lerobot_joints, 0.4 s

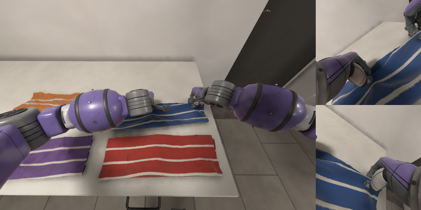R joints 83 51 -77 111 30 -65 69, 532 -169 816, 2 2 -100, 100 0 2, 1, tips 17 43 121, 20 58 125, 4 58 124, -13 54 122. L joints 83 31 -80 111 20 -82 79, 508 35 814, 5 -2 -100, -100 0 -5, 3, tips 16 -41 121, 21 -57 124, 4 -61 124, -12 -58 122. Torso joints 406. Base. Head 0 52. Camera 169 0 1279, 62 0 -79, 0 -100 0
{"right_j1.pos": 83.5, "right_j2.pos": 51.4, "right_j3.pos": -77.1, "right_j4.pos": 111.1, "right_j5.pos": 30.0, "right_j6.pos": -65.2, "right_j7.pos": 68.6, "right_grip.pos": 1, "right_thumb_x.pos": 16.5, "right_thumb_y.pos": 42.8, "right_thumb_z.pos": 121.5, "right_index_x.pos": 20.4, "right_index_y.pos": 58.2, "right_index_z.pos": 124.9, "right_middle_x.pos": 3.8, "right_middle_y.pos": 58.4, "right_middle_z.pos": 124.1, "right_ring_x.pos": -12.9, "right_ring_y.pos": 54.4, "right_ring_z.pos": 121.5, "left_j1.pos": 82.9, "left_j2.pos": 31.2, "left_j3.pos": -80.3, "left_j4.pos": 110.9, "left_j5.pos": 20.1, "left_j6.pos": -81.7, "left_j7.pos": 79.2, "left_grip.pos": 3, "left_thumb_x.pos": 16.4, "left_thumb_y.pos": -41.3, "left_thumb_z.pos": 121.2, "left_index_x.pos": 20.9, "left_index_y.pos": -57.5, "left_index_z.pos": 123.9, "left_middle_x.pos": 4.0, "left_middle_y.pos": -60.6, "left_middle_z.pos": 124.2, "left_ring_x.pos": -12.3, "left_ring_y.pos": -57.5, "left_ring_z.pos": 122.1, "t1.pos": 406.2, "forward.pos": 0.0, "left.pos": 0.0, "turn_left.pos": 0.0, "pan.pos": 0.0, "tilt.pos": 52.0}

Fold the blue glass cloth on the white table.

{"right_j1.pos": 83.5, "right_j2.pos": 51.3, "right_j3.pos": -77.2, "right_j4.pos": 110.9, "right_j5.pos": 30.2, "right_j6.pos": -65.1, "right_j7.pos": 68.4, "right_grip.pos": 0, "right_thumb_x.pos": 16.8, "right_thumb_y.pos": 50.8, "right_thumb_z.pos": 118.4, "right_index_x.pos": 20.1, "right_index_y.pos": 50.3, "right_index_z.pos": 122.1, "right_middle_x.pos": 4.0, "right_middle_y.pos": 56.0, "right_middle_z.pos": 123.0, "right_ring_x.pos": -12.9, "right_ring_y.pos": 54.6, "right_ring_z.pos": 121.5, "left_j1.pos": 82.8, "left_j2.pos": 31.2, "left_j3.pos": -80.3, "left_j4.pos": 111.0, "left_j5.pos": 20.2, "left_j6.pos": -81.8, "left_j7.pos": 79.3, "left_grip.pos": 0, "left_thumb_x.pos": 16.6, "left_thumb_y.pos": -49.5, "left_thumb_z.pos": 118.6, "left_index_x.pos": 20.7, "left_index_y.pos": -49.8, "left_index_z.pos": 122.1, "left_middle_x.pos": 3.7, "left_middle_y.pos": -56.0, "left_middle_z.pos": 123.5, "left_ring_x.pos": -12.3, "left_ring_y.pos": -55.2, "left_ring_z.pos": 121.2, "t1.pos": 406.0, "forward.pos": 0.0, "left.pos": 0.0, "turn_left.pos": 0.0, "pan.pos": 0.0, "tilt.pos": 52.1}
